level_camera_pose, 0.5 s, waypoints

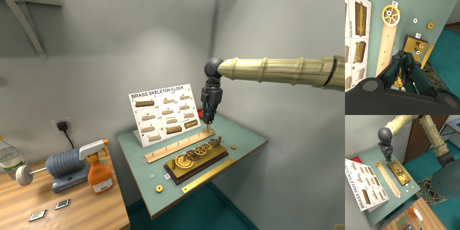R 176 316 583, 0 100 0, 53 0 -85, 6. Base. Camera 1350, 0 46 89, 100 0 0
R544579396500600500553500415006 B500500500

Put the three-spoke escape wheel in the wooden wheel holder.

R540583414500600500553500415000
